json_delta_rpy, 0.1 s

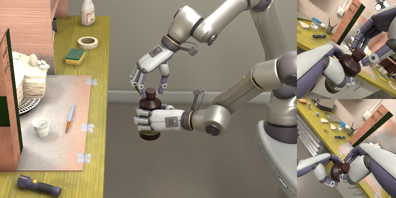R 563 -107 206, -1 -1 -100, 99 16 -1, 44, tips 17 21 137, 25 82 138, 5 81 138, -15 82 134. L 565 -115 128, 18 -92 -34, -98 -20 2, 62, tips 19 -12 137, 26 -90 138, 5 -91 138, -15 -92 134. Camera 921 1193 1021, -22 -82 -53, -97 23 4

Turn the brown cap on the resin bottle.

{"right": {"position": {"x": 0.0, "y": -1.0, "z": -1.1}, "rotation": {"roll": -0.4, "pitch": 0.2, "yaw": 7.5}}, "left": {"grip": 0.45, "thumb": {"thumb_x": -1.3, "thumb_y": 0.0, "thumb_z": 0.0}}}
